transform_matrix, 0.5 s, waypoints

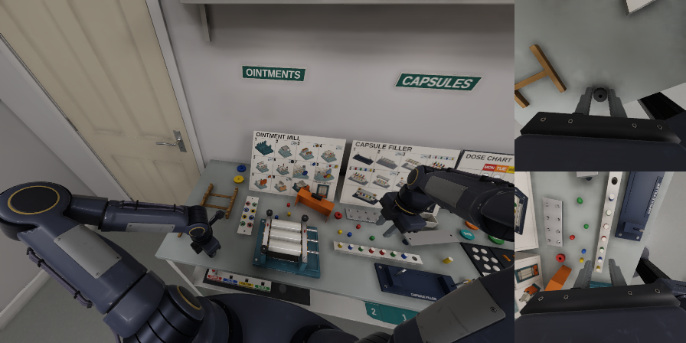R 412 -339 174, 0 0 -100, -97 -26 0, 31. L 295 246 16, 0 1 -100, -49 -87 -1, 30. Base. Camera 53 15 707, 71 13 -69, 18 -98 0
right matrix: 0.259 -0.966 0.001 0.412 -0.966 -0.259 0.004 -0.339 -0.003 -0.002 -1.000 0.174; gripper: 0.031
left matrix: 0.869 -0.494 0.003 0.295 -0.494 -0.869 0.006 0.246 0.000 -0.007 -1.000 0.016; gripper: 0.030
base: 0.000 0.000 0.000

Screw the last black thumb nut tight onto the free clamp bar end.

left matrix: 0.869 -0.494 0.003 0.295 -0.494 -0.869 0.006 0.246 0.000 -0.007 -1.000 0.030; gripper: 0.000
